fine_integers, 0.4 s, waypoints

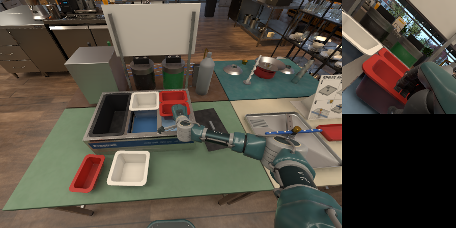R 631 -43 162, 51 1 -86, 85 13 51, 22, tips 15 28 124, 21 65 125, 4 65 125, -12 66 121, -27 68 109. Base. Head -2 49. Camera 132 -5 742, 66 -2 -75, -3 -100 0
63087,-4313,16192,17833,20317,4962,2191,1546,2819,12417,2072,6525,12550,359,6495,12509,-1215,6565,12121,-2743,6795,10917,0,0,0,-286,8502

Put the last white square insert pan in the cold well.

58772,-4007,21638,18728,17933,5997,3579,1546,2124,12417,2072,7160,12550,359,7280,12509,-1215,7199,12121,-2744,7486,10916,-5,5,-2,-287,8502
